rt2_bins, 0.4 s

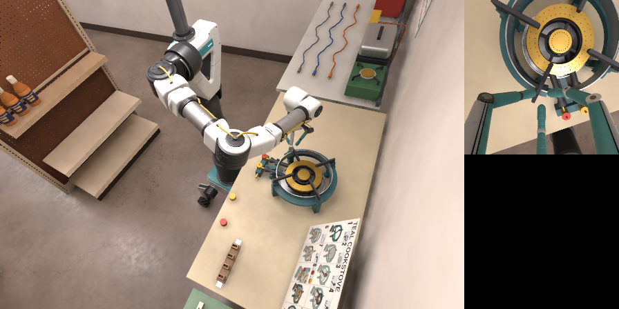R 438 24 191, 0 0 -100, -70 -71 0, 24, tips 0 -18 200, 16 9 200, -16 9 199. Base. Camera 726 -668 1222, -41 41 -82, 83 54 -14

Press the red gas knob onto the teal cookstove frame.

0 127 128 128 128 128 128 220 128 128 128 128 128 128 128 128 128 77 137 128
